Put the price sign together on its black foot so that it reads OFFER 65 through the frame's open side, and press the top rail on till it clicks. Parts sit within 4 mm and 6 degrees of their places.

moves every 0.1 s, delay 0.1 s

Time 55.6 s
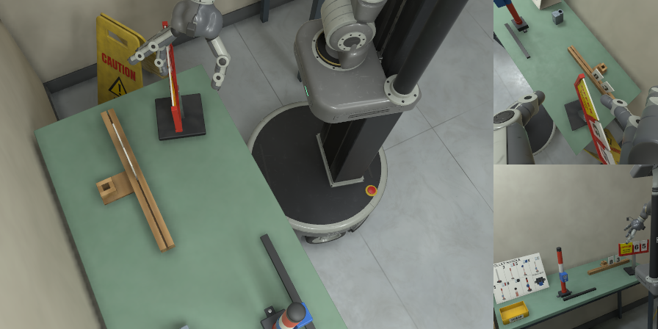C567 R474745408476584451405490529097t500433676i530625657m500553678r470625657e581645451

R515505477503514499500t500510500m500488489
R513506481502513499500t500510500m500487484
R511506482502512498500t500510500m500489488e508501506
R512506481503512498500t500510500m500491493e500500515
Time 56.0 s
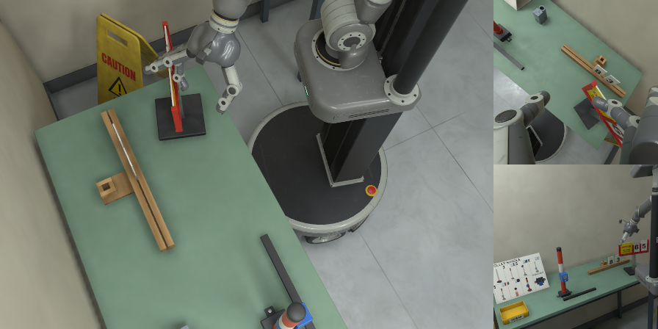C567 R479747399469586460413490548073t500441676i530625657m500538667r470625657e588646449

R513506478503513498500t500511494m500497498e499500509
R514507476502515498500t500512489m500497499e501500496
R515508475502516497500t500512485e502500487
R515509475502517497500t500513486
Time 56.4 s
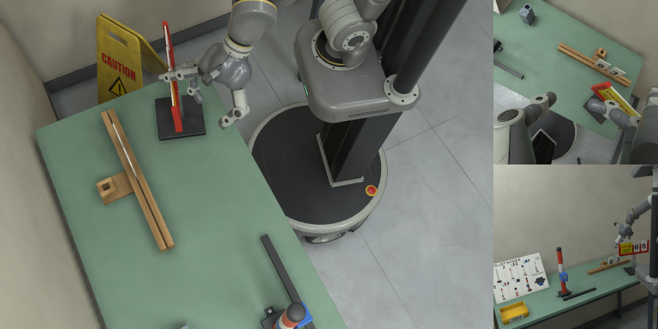C567 R486751388464589472426491567049t500457670i530625657m500530660r470625657e588646450

R515510474502518496500t500510491m500499500
R517512473502518496500t500504500i500499501m500494498r500499501
R516512473502518496500t500494505i500500499m500499500r500499500
R514511476501516496500t500498500i500500499r500499500
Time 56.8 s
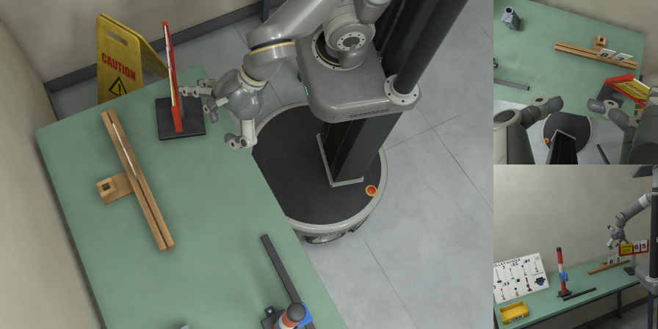C567 R492755378463592484443492582037t500468658i530625657m500528660r470625657e586646444

R512510480501514497500t500500497i500501499r500501499
R511510482501512497500t500503496
R511509481500512497500e454497503
R511509481500513497500t500503499m500501500e440499509
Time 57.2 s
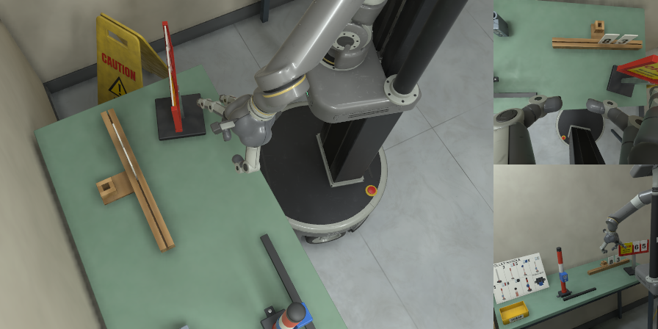C567 R498760368466594495465492593038t500466658i530625656m500528660r470625656e569645440

R510509481500513497500t500503500e435504506
R510510481500513497500
R510511481500513497500
R511511482500512497500
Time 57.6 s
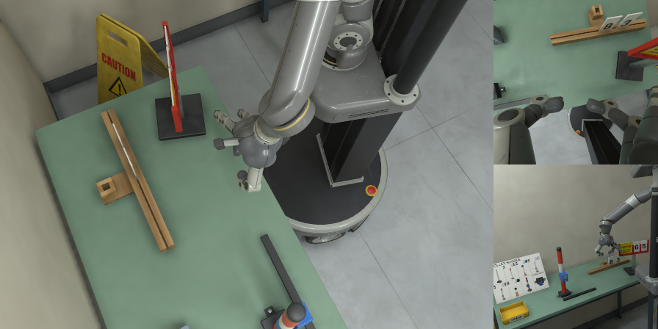C567 R503764360470595502484493599036t500469658i530625657m500529660r470625656e544648439

R509509485500510497500
R507507488499509498500
R506506490499508499500
R506506491499507499500
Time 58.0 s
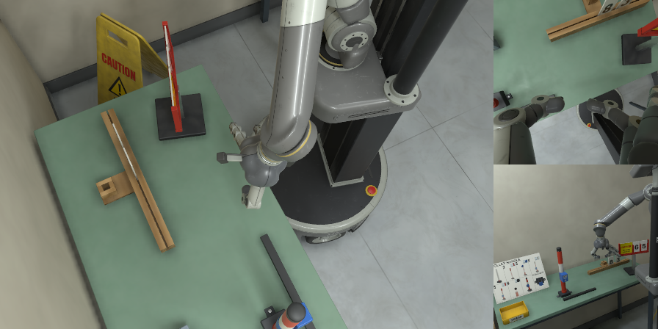C567 R506768354474596506499494600036t500469658i530625657m500529660r470625656e536651434

R506507491500506498500
R505506491500506498500e500503486
R506507491500507498500e511499483
R507506490499507498500e517498482
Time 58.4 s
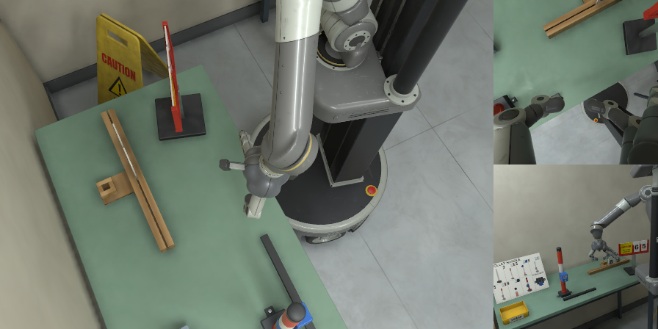C567 R509771350477597508509494599036t500469658i530625657m500529660r470625656e533653429

R506506491499507499500e520498482
R505505491499507499500e521499483
R505505491499506499500e520500484
R505506492499506498500e518501484
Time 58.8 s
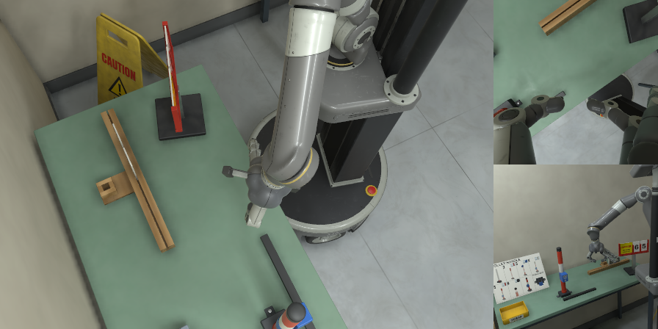C567 R512774345481598510521494598036t500469658i530625657m500529660r470625656e543653419

R505506491499507498500e517501484
R505506491499507499500e516502484
R505506491499506499500e516503485
R505506492499506499500e515504485
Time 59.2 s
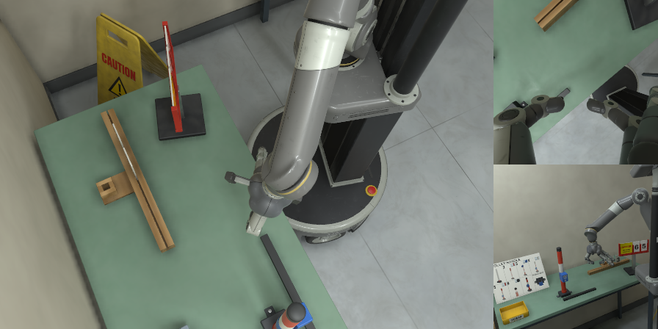C567 R514777342484598511530495595036t500469658i530625657m500529660r470625656e548654413

R505506492499507499500e514504486
R506508490499508498500e515506483
R508511487499510498500e519508479
R509512485498511498500e523510477
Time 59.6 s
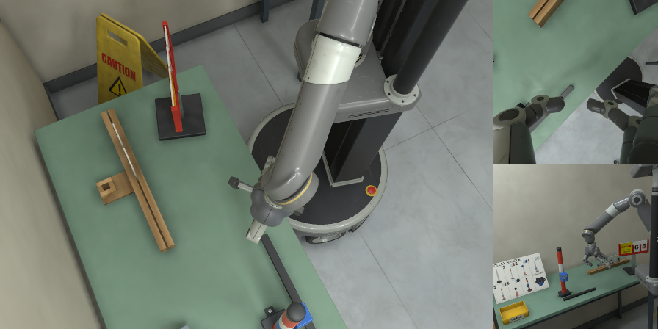C567 R516780338487599511541495591036t500469658i530625657m500529660r470625656e555656406

R509512485498512498500e523511477
R509513486498512498500e522512478
R510517483497515498500e527517474
R514522478496519497500e535525467
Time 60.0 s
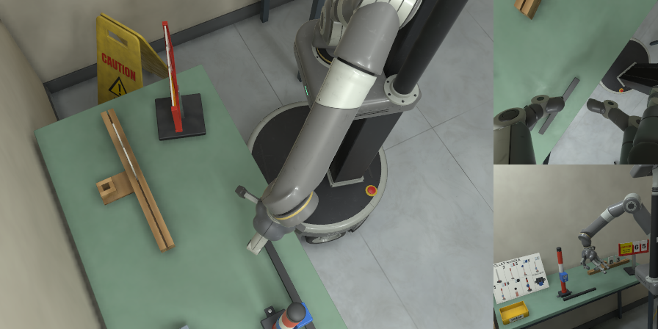C567 R521785331492599511557496582036t500469658i530625657m500529660r470625656e565661395

R516526474496521497500e540533464
R517530472495521497500e541540465
R517534472495520498500e541546467
R515538474496516499500e536548470
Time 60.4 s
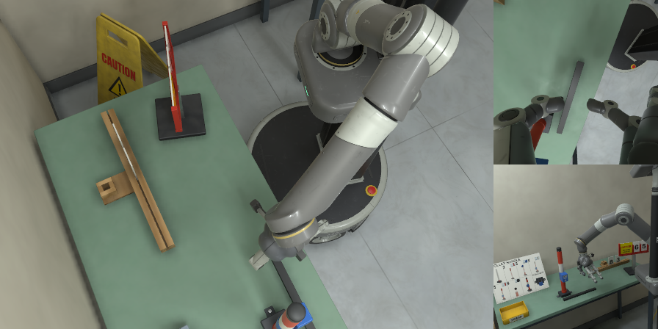C567 R528798318500600505582497558036t500469658i530625657m500529660r470625656e586681376

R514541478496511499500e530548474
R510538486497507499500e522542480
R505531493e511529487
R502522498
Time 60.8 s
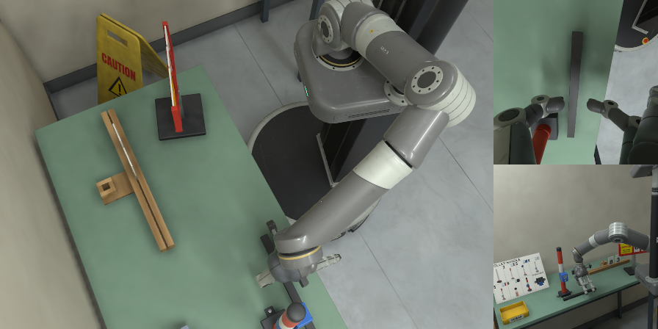C567 R534813309502600502589498545036t500469658i530625657m500529660r470625656e595697368

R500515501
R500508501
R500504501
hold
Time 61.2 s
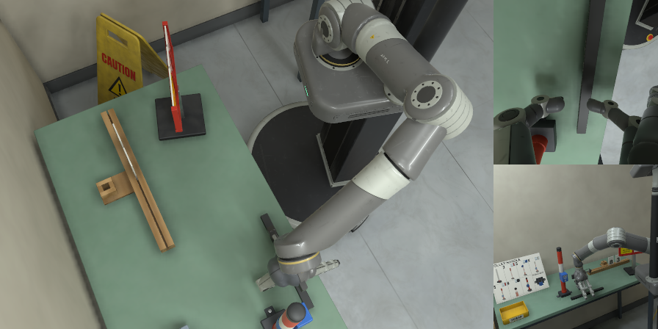C567 R534821309502600501590498545036t500469658i530625657m500529660r470625656e596702366

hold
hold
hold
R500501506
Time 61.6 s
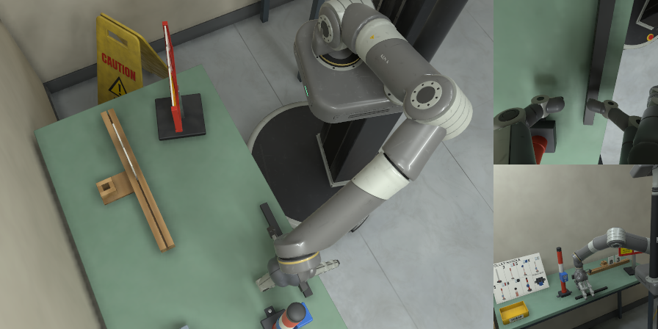C567 R534821309502600501590498545036t500469658i530625657m500529660r470625656e596701366

R499502512500501500500
R498503521
R498505527
R499505527
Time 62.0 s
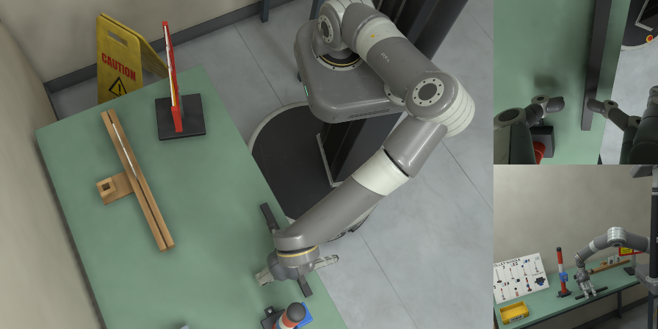C567 R534822316502600501590498544036t500469658i530625657m500529660r470625656e597698368

R499504523500501500500
R499502515
R499501509
R500501505
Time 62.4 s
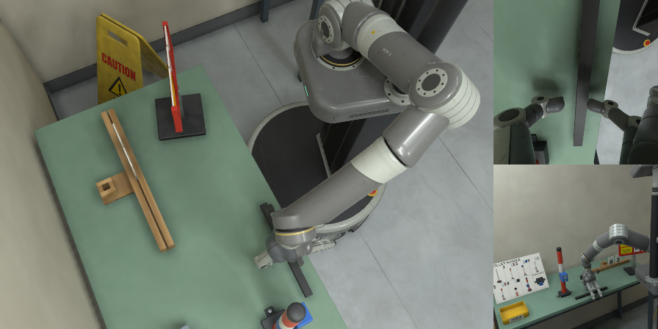C567 R533824324502600500590498543036t500469658i530625657m500529660r470625656e597696369

hold
R500500501
hold
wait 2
R499500504
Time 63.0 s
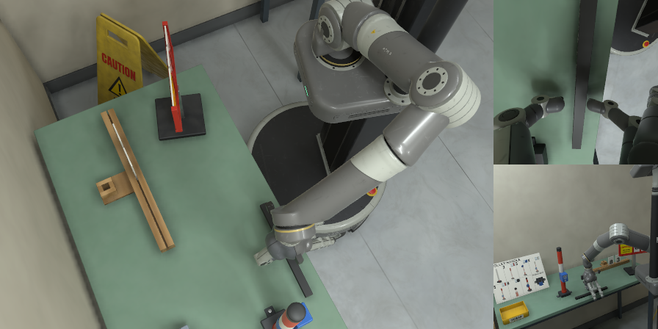C567 R533824325502600501590498543036t500469658i530625657m500529660r470625656e597696369

R499501507
R499501508
R500502508t500504500m500496500
R500505508t500511500m500488500
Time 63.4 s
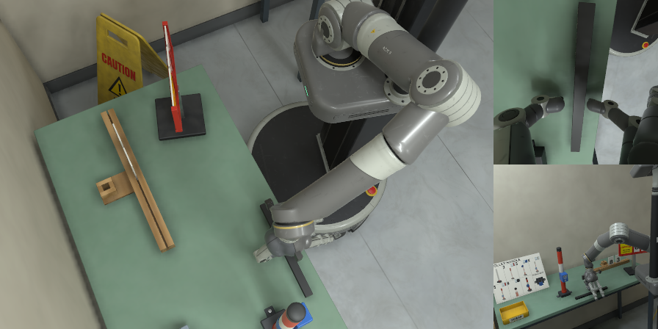C567 R533824328502600501590498543036t500469658i530625657m500529660r470625656e597695370

R500508508t500511500
R500507506t500510500m500490500
R500505504t500498499i500499501m500498499r500499501
R500504502t500503496i500495504m500487492r500495504
